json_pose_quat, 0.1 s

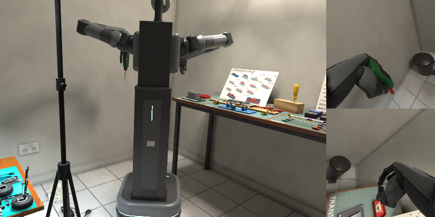R 526 -203 999, 9 -23 -97, 100 1 9, 0, tips 17 35 108, 24 53 110, 6 45 65, -13 42 58. L 480 276 1075, 0 1 -100, -94 -33 0, 35, tips 18 -18 123, 26 -70 124, 6 -69 125, -16 -87 121. Base. Camera -1537 -90 1135, 98 2 -21, 3 -100 5
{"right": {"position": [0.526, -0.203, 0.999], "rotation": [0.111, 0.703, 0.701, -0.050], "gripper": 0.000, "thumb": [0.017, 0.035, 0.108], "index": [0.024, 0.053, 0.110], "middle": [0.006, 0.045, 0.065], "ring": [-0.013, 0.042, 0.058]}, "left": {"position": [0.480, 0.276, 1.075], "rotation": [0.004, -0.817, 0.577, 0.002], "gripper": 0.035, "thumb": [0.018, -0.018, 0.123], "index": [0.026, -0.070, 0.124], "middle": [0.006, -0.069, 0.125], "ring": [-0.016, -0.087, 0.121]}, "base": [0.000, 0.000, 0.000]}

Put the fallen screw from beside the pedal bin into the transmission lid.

{"right": {"position": [0.526, -0.204, 0.999], "thumb": [0.018, 0.040, 0.106], "index": [0.025, 0.050, 0.107], "ring": [-0.013, 0.042, 0.059]}, "left": {"position": [0.480, 0.275, 1.077], "rotation": [0.005, -0.817, 0.577, 0.002], "gripper": 0.020, "thumb": [0.022, -0.055, 0.111], "index": [0.024, -0.046, 0.116], "middle": [0.006, -0.055, 0.119]}, "base": [0.000, 0.000, -0.128]}
